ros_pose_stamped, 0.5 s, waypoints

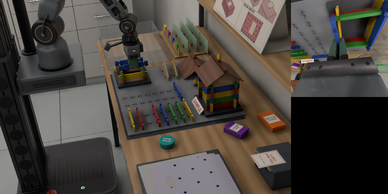R 393 -112 106, 1 0 -100, -7 100 0, 5. Base. Camera 224 -1614 890, 12 84 -53, 98 -18 -7
pose: {position: {x: 0.3934, y: -0.1121, z: 0.1059}, orientation: {x: -0.034, y: 0.999, z: 0.000, w: 0.004}}
gripper: {position: 0.0053}
base: {forward: 0.0000, left: 0.0000, turn_left: 0.000}

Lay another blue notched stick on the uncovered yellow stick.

pose: {position: {x: 0.3892, y: -0.1077, z: 0.0973}, orientation: {x: -0.007, y: 1.000, z: -0.001, w: 0.005}}
gripper: {position: 0.0003}
base: {forward: 0.0002, left: 0.0000, turn_left: 0.000}
